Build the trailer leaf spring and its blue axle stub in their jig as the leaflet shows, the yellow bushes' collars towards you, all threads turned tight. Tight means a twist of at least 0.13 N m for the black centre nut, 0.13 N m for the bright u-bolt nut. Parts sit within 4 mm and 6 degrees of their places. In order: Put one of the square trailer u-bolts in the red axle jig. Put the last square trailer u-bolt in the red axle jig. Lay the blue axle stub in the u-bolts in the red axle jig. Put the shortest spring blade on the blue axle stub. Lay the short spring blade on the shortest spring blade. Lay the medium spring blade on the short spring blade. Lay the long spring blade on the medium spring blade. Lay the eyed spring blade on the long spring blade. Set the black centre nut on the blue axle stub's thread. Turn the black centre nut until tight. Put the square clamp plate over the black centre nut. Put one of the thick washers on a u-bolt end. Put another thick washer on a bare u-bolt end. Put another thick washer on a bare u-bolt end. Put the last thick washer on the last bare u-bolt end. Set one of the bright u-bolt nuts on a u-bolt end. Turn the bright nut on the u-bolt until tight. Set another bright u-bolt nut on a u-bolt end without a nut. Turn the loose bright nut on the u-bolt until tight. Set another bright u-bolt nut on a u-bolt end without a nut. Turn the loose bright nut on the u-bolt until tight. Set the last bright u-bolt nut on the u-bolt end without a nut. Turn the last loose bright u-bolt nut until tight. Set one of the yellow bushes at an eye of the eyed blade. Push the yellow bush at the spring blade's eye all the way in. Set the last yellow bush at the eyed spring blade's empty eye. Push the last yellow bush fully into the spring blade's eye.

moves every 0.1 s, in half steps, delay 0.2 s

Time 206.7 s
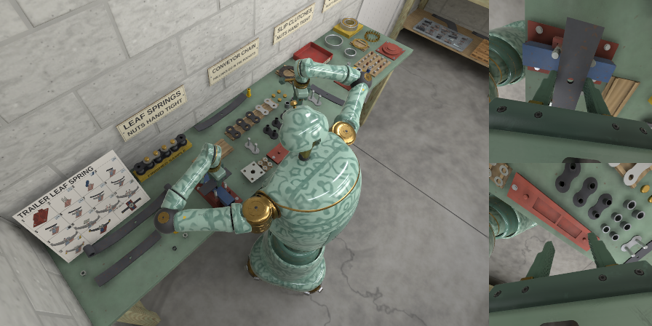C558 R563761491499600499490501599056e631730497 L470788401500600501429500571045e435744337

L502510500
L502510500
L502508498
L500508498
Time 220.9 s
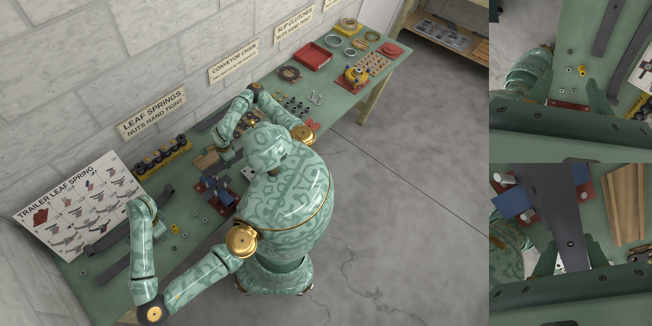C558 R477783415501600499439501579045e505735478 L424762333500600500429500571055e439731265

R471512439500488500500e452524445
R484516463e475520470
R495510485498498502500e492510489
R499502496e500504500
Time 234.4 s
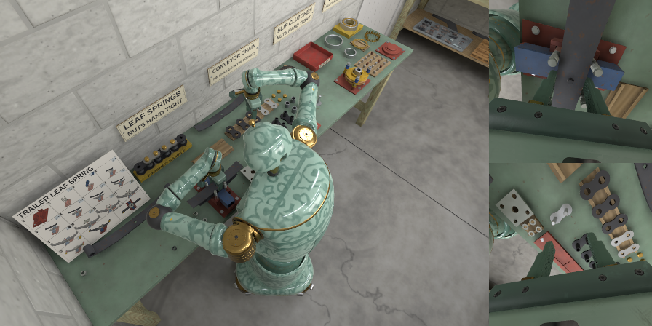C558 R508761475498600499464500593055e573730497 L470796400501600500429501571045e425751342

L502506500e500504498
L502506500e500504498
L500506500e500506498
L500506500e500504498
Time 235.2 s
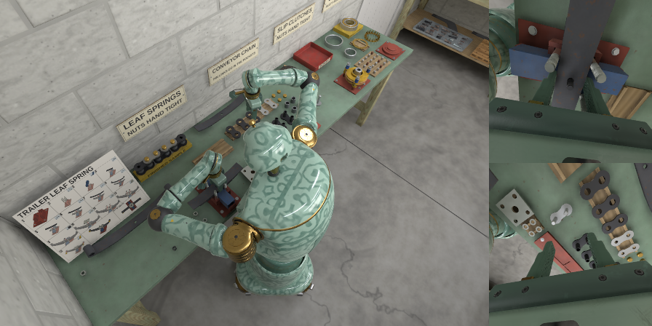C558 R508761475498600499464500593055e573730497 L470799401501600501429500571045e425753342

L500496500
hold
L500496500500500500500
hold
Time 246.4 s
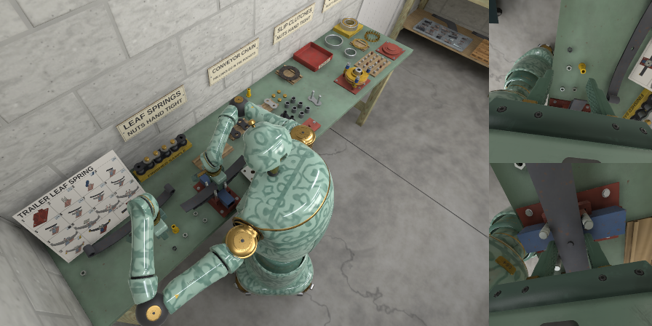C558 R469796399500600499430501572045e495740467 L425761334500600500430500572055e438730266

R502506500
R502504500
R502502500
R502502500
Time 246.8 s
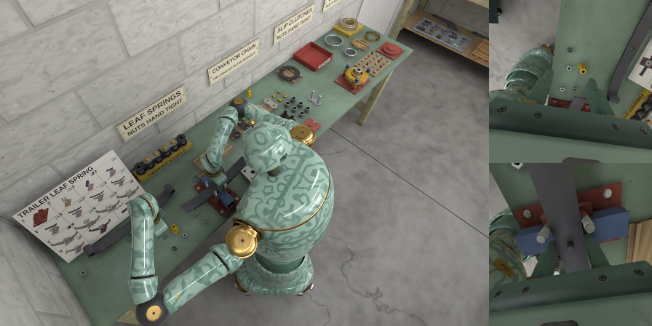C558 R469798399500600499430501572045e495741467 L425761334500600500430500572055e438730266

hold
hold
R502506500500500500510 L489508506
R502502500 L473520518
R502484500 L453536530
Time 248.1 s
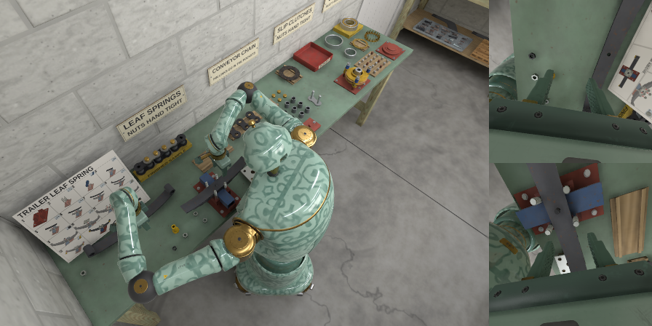C558 R477778414499600499438501578055e508726480 L397783353501600501430500572055e426737285

R556474599502514498500 L429560544503498504500
R554474601502514500500 L439560539
R554474601502516500500 L450558533
R556474601500516498500 L466546522500500502500
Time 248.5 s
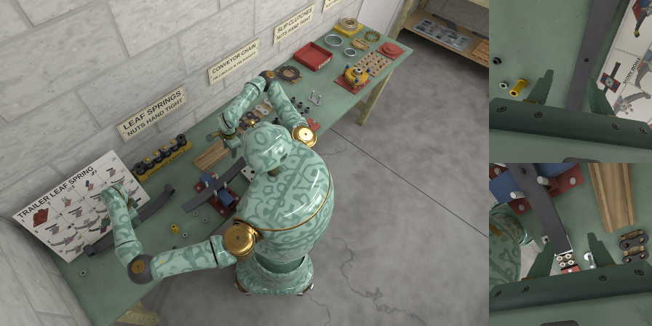C558 R487772435499600499446501584055e531724493 L383796362501600502430500571055e422742298

R556474601500514498500 L480528512
R554474599502514498500 L491512504
R554474599502516498500
R550476594502514498500 L500500500
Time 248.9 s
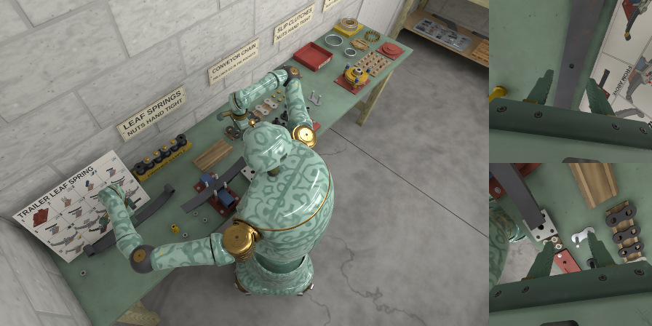C558 R498767456499600498455501590055e556725498 L378803365501600502430499571055e421746305

R547478586502512500500
R534484564502508500500
R523490540
R510496518502502498500
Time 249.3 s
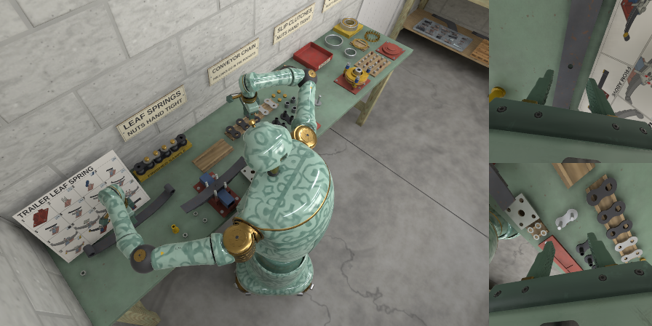C558 R507762473498600498463501593055e572728497 L378804365500600502430499571055e421746305

R504498507
hold
R502500500
hold
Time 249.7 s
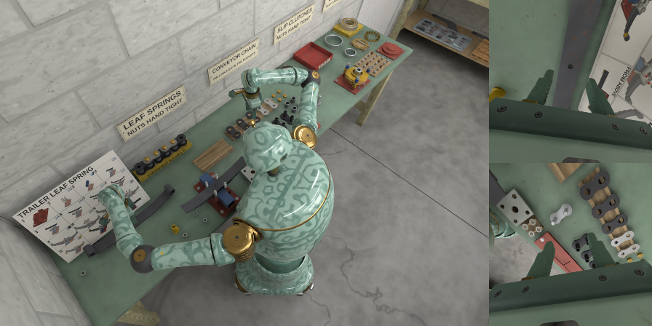C558 R508762475499600499464501593055e574728497 L378804365500600502430499571055e421746305

hold
L500518500
L500540500
L502558500
L500560500
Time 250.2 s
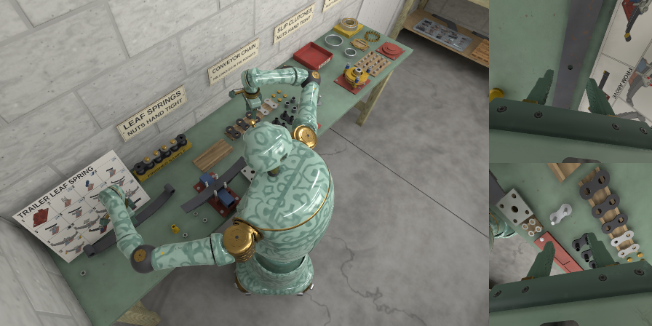C558 R508762475499600499464501593055e574728497 L378808365501600502430499571055e421748305

L500548500e505532505
L502530500
L502514500
hold
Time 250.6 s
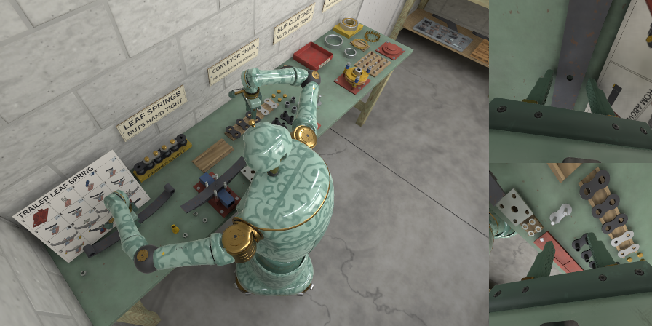C558 R508762475499600499464501593055e574728497 L378818366501600502429499571055e422754306

hold
L500500498500500500460
L500500498500500500460
L502500500500500500460
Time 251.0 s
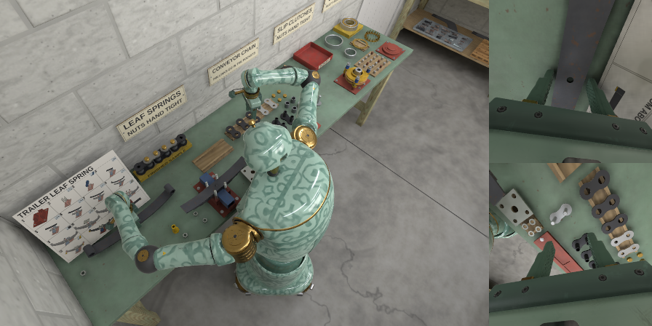C558 R508762475499600499464501593055e574728497 L378818366501600502429499571053e422754306

L502498500500500500490
L502498500500500500490
L502498500500500500490
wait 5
L507482503
L513460505
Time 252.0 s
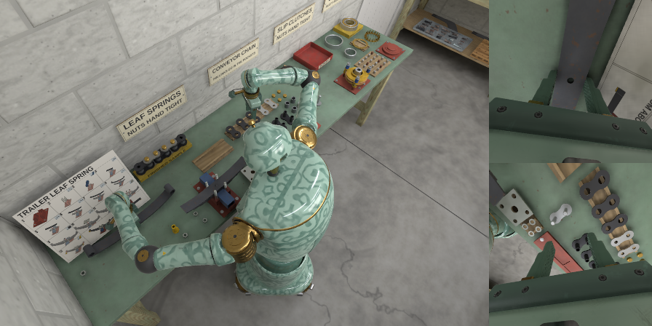C558 R508762475499600499464501593055e574728497 L378818365501600502430499571045e422754306

L521422510
L531388512
L542380516
L549388520
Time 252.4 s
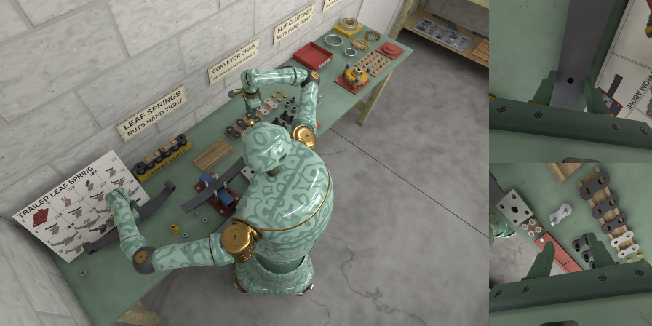C558 R508762475499600499464501593055e574728497 L382807367500600501430499571045e421748304

L562404524
L574416529
L589434534
L598452539
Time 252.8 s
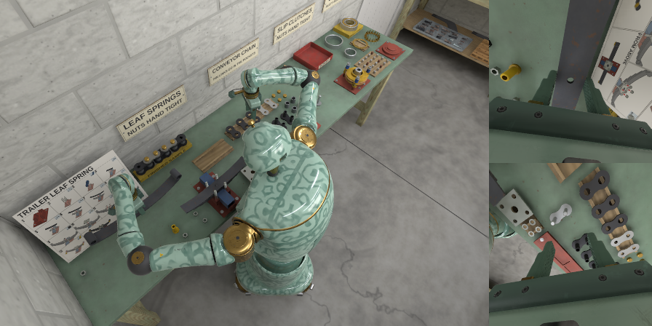C558 R508762475499600499464501593055e574728497 L394788371500600501429499571045e421739302

L602470540
L604480539e496512529
L604488539e496516538
L605492541e497512544
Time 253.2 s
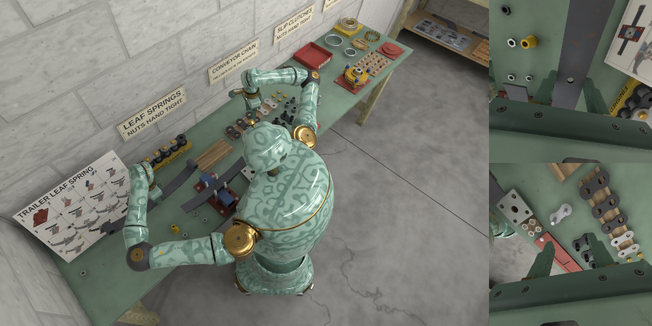C558 R508762475499600499464501593055e574728497 L414783379500600501429499570045e420739306

L605490541e499508551
L607490541500502500500e498508560
L606490539e502508567
L604492539e505508573
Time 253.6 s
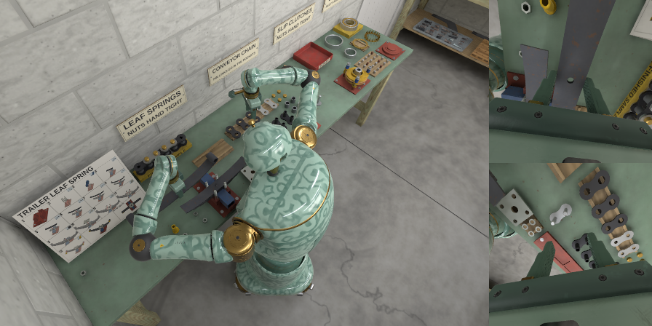C558 R508762475499600499464501593055e574728497 L436783387500600501429499570045e420742316

L605490541e511508580
L604492539e516510585
L598496537e519510580
L585504533e521512571
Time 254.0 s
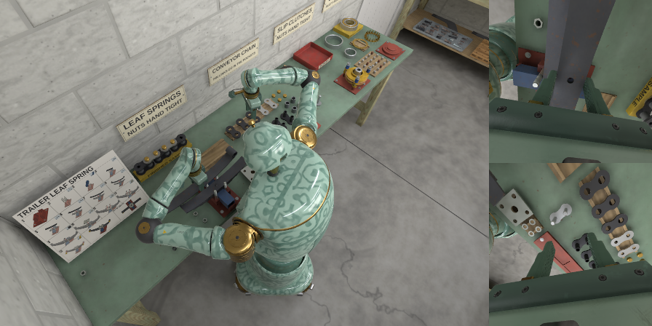C558 R508762475499600499464501593055e574728497 L457783395500600500428500570045e422744333

L560510522e516514548
L535510513e509512525
Le504506509
L506496501
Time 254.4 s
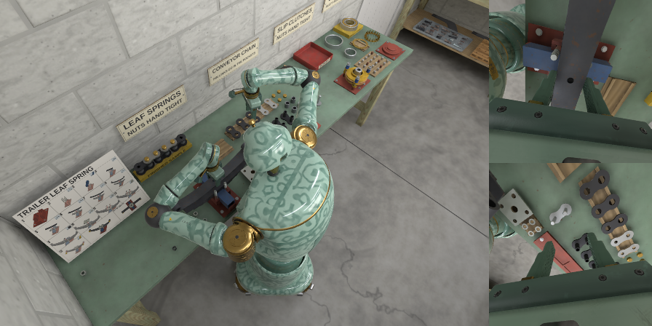C558 R508762475499600499464501593055e574728497 L470786400500600501429500571045e425747344

hold
hold
hold
L500494498
L502498498
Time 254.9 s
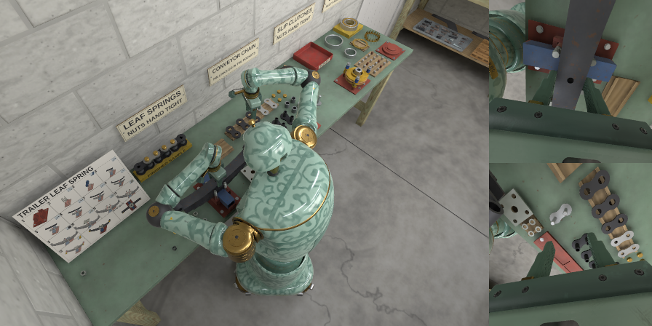C558 R508762475499600499464501593055e574728497 L471787401501600501429500571045e425748344

L502502498
L502504498
L500504498
L502502498
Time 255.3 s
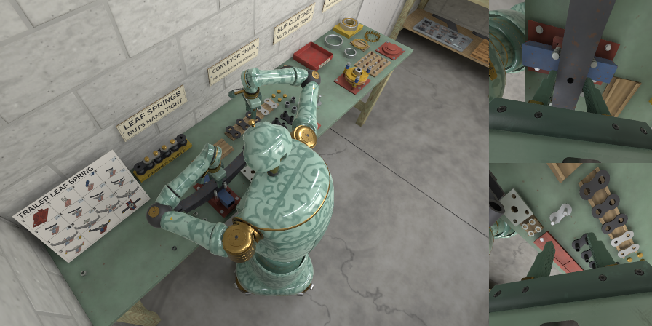C558 R508762475499600499464501593055e574728497 L470789400501600501429500571045e425749344

L502502500
L502504500
L502504500
L502502498
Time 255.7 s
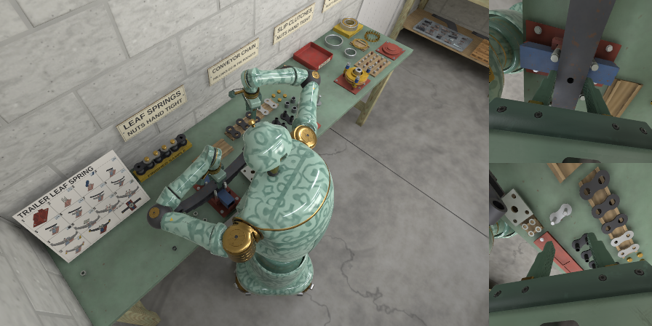C558 R508762475499600499464501593055e574728497 L470791400501600501429500571045e425751343

L502502498
L502502500
L502502500
L502504500
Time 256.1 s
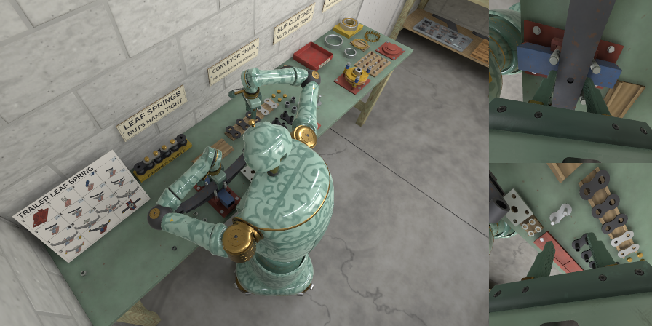C558 R508762475499600499464501593055e574728497 L470793400501600501429500571045e426752343

L502504498
L500502498
L500500500
L502500500
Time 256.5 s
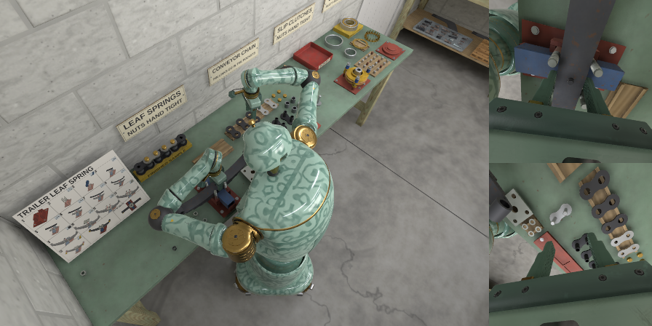C558 R508762475499600499464501593055e574728497 L470796400501600501429500571045e426754342

hold
hold
L502506500500500500510
L502502500500500500509
L498486502
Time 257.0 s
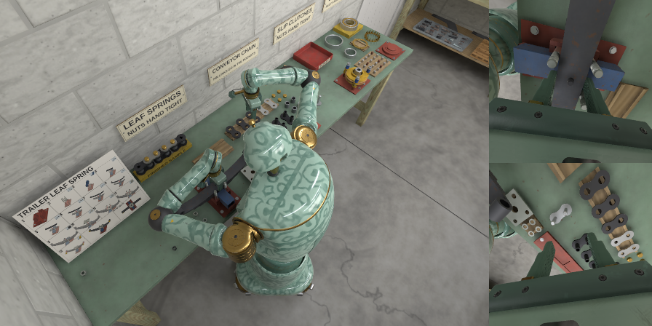C558 R508762475499600499464501593055e574728497 L471796400501600501429500571052e426754342

L498462500
L498432492
L498416480
L491438447
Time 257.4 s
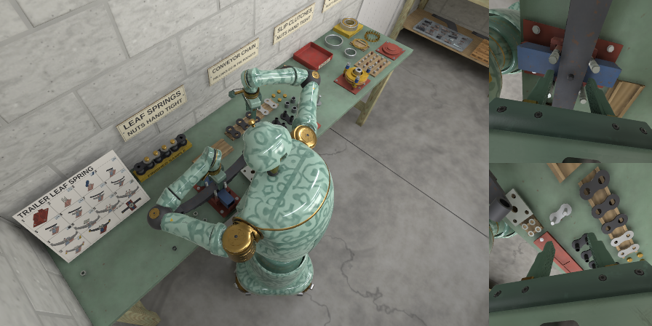C558 R508762475499600499464501593055e574728497 L470789400501600501429500571054e425749343

L481474412e476492425
L477494390e477510401
L474500389
L471500392
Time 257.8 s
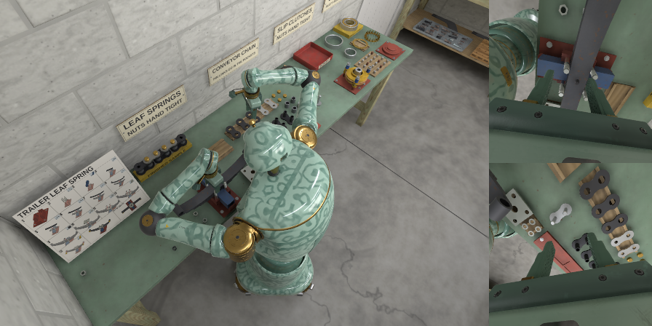C558 R508762475499600499464501593055e574728497 L467781385501600502430499571054e421745329

L463500393
L452500400498498498500
L444500408498494498473
L448500427498472500500
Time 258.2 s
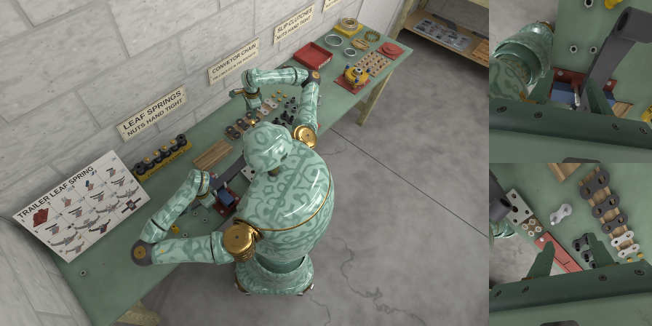C558 R508762475499600499464501593055e574728497 L459781363500600502429499571054e421744302

L454500446498448500500e529506416
L456502458498436500500
L455502460498434500500
L455502460498434500500
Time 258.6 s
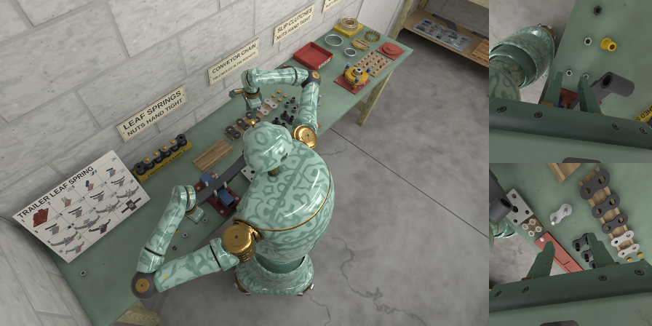C558 R508762475499600499464501593055e574728497 L448781351501600502411500546027e427744282

L456502464498434500500
L457506468498434500500
L461508469498434502500
L466514473498434502500
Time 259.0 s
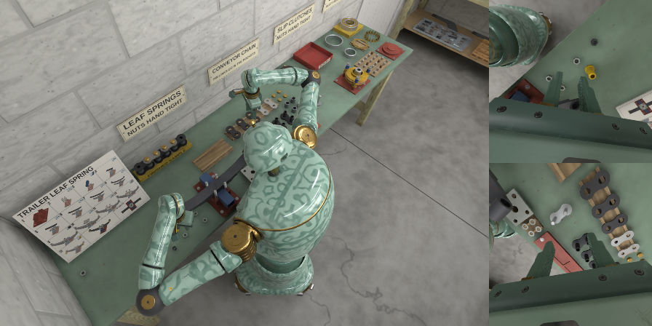C558 R508762475499600499464501593055e574728497 L439781344501600501400501499027e433744272

L468518474500434502500
L471522478500434500500
L475526481500434500500
L478532484500434500500
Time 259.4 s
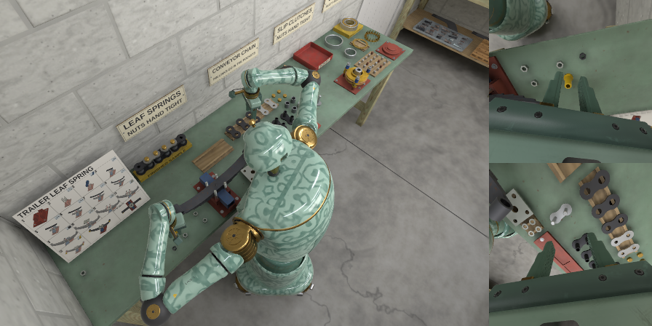C558 R508762475499600499464501593055e574728497 L432785338500600501412501453027e438745266

L481536486498434502500
L485540489498434502500
L490544492500434500500
L494550493500434500500
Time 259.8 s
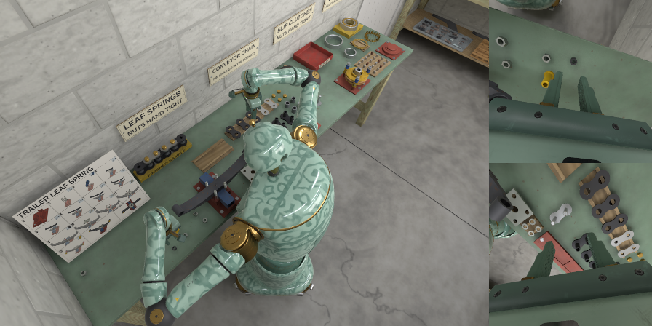C558 R508762475499600499464501593055e574728497 L428793336500600501444501417027e440748264

L497552495500434500500
L500552498500438502500
L500548500500446502500
L500540500500466500500
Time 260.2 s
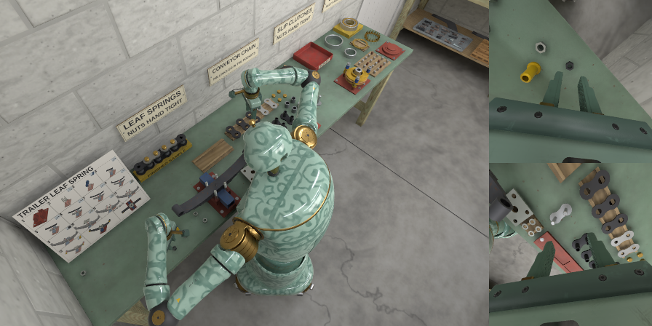C558 R508762475499600499464501593055e574728497 L426804335501600501488501401027e442751262

L500530500500484500500
L502516500
hold
hold
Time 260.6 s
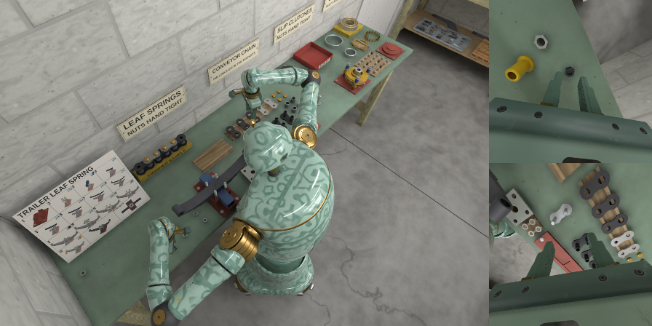C558 R508762475499600499464501593055e574728497 L427811335501600501504501400027e443754263

hold
L498510500500502500500
L496520501
L496528501502502502500
L498530500
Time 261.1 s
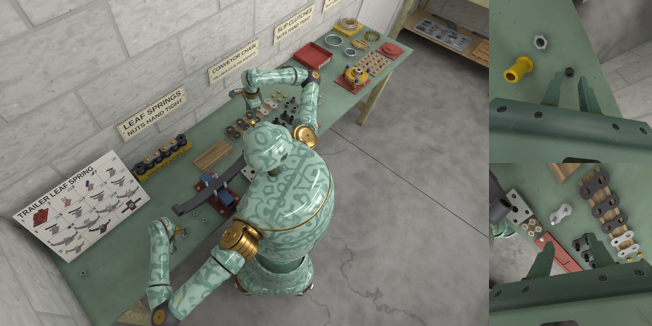C558 R508762475499600499464501593055e574728497 L426812335501600501503501400027e443755263

L500524500
L500516502500500500500
L500508500
hold
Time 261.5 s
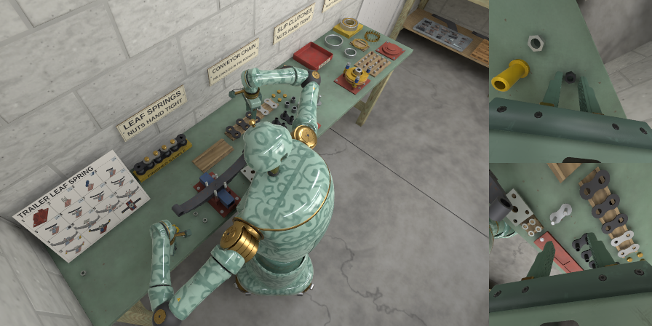C558 R508762475499600499464501593055e574728497 L426818335500600502503502400027e443756263

L502500500
L502500500500500500473
hold
L500498500
hold
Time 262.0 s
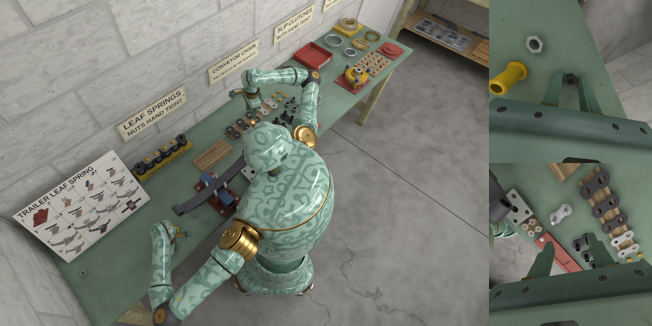C558 R508762475499600499464501593055e574728497 L426819335500600502503502400027e443757263

hold
hold
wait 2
L502482500
L500460500
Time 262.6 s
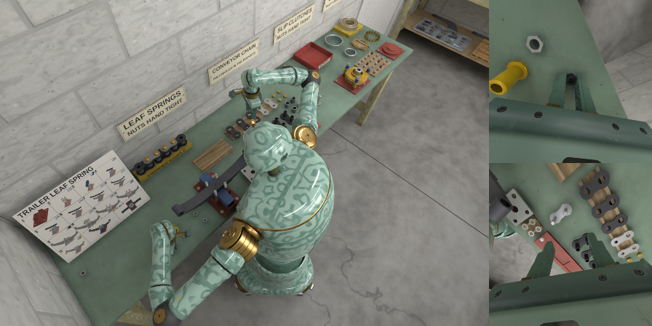C558 R508762475499600499464501593055e574728497 L426818335500600502503502400016e443757263

L500428500
L500406500
L500394498
L502392500
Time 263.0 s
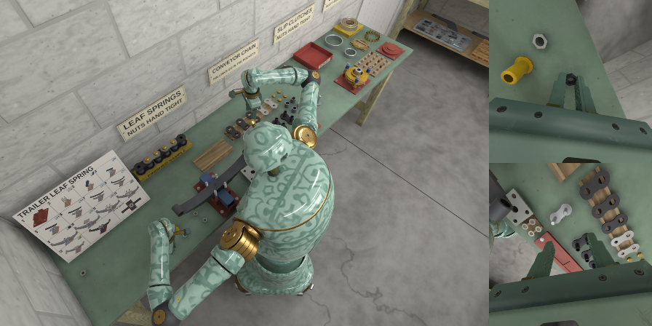C558 R508762475499600499464501593055e574728497 L426808335500600502503502400016e442752262

L508392507
L514396518
L526408537
L539422557
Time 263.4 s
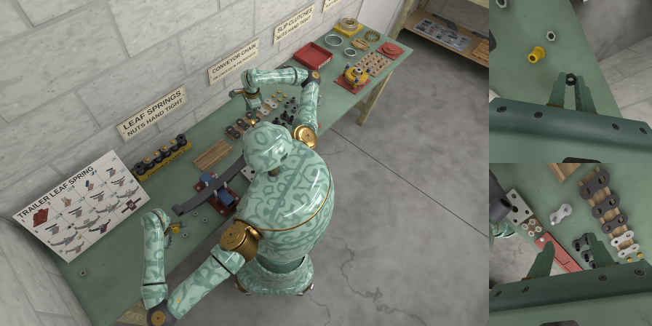C558 R508762475499600499464501593055e574728497 L427785336499600502502502400016e439747265

L548446574e443476588
L555468585e447472595
L559484588e452480604
L562494589e460492613
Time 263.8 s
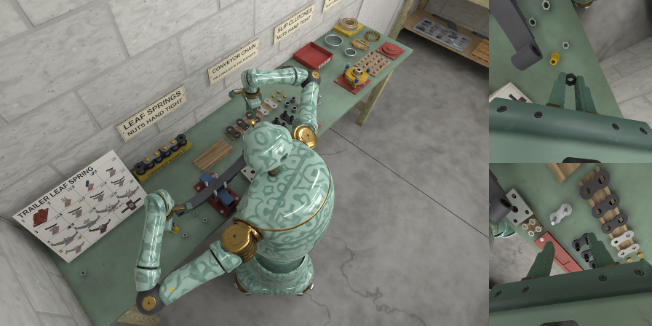C558 R508762475499600499464501593055e574728497 L435771348499600501502501400016e427742282

L562500591e469492617
L562500591e478492619
L562500591502502500500
L562502591
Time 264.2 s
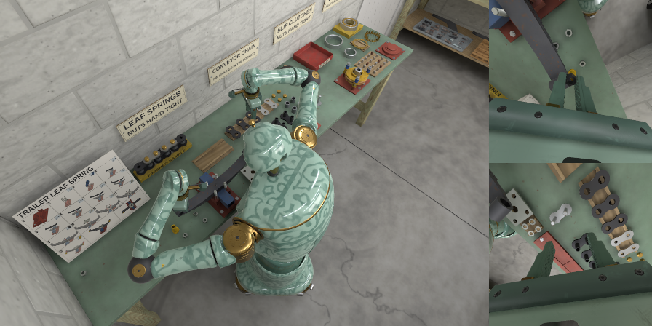C558 R508762475499600499464501593055e574728497 L447770366500600501502501400016e420740306

L561502593
L560506592e516492613
L559522586
L553544577
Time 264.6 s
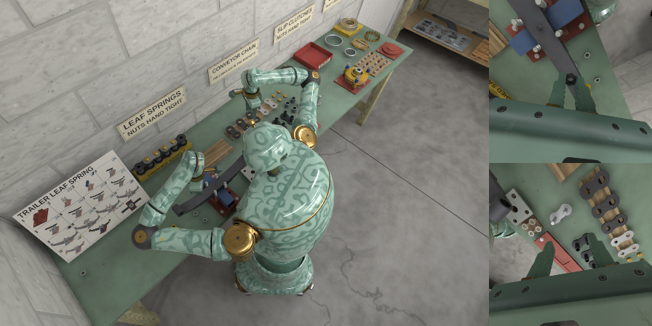C558 R508762475499600499464501593055e574728497 L460770385500600501501501400016e421739331

L539564557502500498500
L524574534
L512562516
L505542505
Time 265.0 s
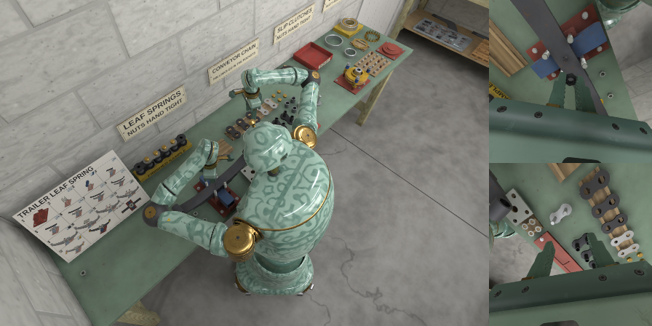C558 R508762475499600499464501593055e574728497 L470780399501600500501500400016e425746344

L502520500
hold
hold
hold
